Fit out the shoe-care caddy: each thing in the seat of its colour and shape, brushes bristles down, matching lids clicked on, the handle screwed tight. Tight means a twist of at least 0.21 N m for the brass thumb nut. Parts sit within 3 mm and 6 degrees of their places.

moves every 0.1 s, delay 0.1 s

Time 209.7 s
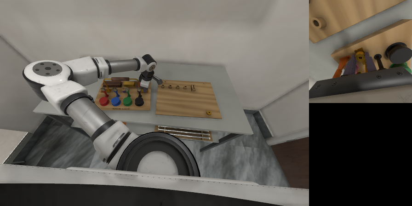C556 R482641368487598514468509406027e430556298 E504556

R500501499495536505508
R500501499498512502500
R500501498501483498500
R500501498504461495500
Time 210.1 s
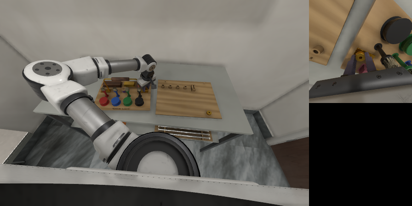C556 R482641368487598514426500432026e430556298 E504556

R500500500507449494500
R500500500507446494500
R500500500507446493500
R500500500507446493500
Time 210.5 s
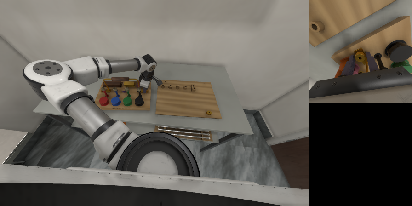C556 R482641368486598513480510403035e430556298 E504556

R500500500507446493500
R500500500507448494486
R500500500505465496500
R500500500502488499500
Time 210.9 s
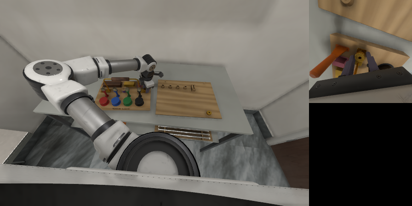C556 R482641368486598513552518417035e430556298 E504556

R500500500498516502500
R500500500495538504500
R500500500493551506500
R500500500493554507500
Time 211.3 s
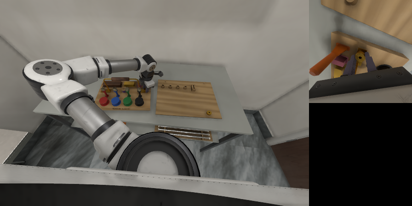C556 R482641368487598513542518411028e430556298 E504556

R501500499493554507500
R501500499492554507500
R501500499492554507500
R500501499492553507510
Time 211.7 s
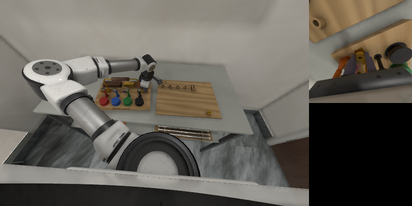C556 R482641368486598514468509406027e430555298 E504556

R500501499495536504508
R500501498498512502500
R500501498501483498500
R500500500504461495500
